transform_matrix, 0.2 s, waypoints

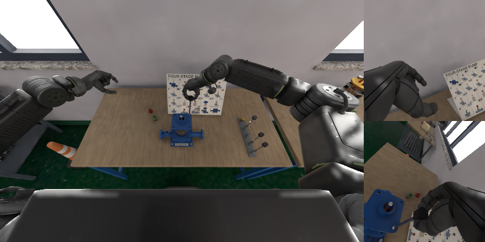R 535 -42 1156, 0 1 -100, 34 94 1, 21, tips 12 22 104, 19 55 105, 5 56 105, -8 36 47, -18 35 43. L 516 280 1243, 30 -50 -81, -94 0 -34, 24, tips 13 -14 104, 13 -64 105, 6 -37 63, -8 -34 56, -18 -33 50. Base. Head 0 57. Camera 124 1 1589, 54 0 -84, 0 -100 0
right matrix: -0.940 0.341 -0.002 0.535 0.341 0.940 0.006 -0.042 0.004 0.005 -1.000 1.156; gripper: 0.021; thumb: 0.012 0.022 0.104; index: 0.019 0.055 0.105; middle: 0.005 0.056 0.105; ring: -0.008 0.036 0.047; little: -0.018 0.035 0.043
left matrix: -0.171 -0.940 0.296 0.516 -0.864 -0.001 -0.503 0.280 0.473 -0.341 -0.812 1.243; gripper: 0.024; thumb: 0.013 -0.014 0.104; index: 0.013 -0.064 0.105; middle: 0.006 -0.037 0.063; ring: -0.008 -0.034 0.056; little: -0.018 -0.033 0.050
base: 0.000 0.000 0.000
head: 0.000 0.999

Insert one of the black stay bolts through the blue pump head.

right matrix: -0.941 0.339 0.004 0.536 0.339 0.941 -0.006 -0.042 -0.006 -0.004 -1.000 1.098; gripper: 0.006; thumb: 0.015 0.042 0.098; index: 0.018 0.043 0.101; middle: 0.005 0.047 0.101; little: -0.018 0.034 0.045
left matrix: -0.171 -0.940 0.294 0.516 -0.864 0.000 -0.503 0.280 0.473 -0.340 -0.813 1.243; ring: -0.008 -0.034 0.055
base: -0.001 0.001 0.000
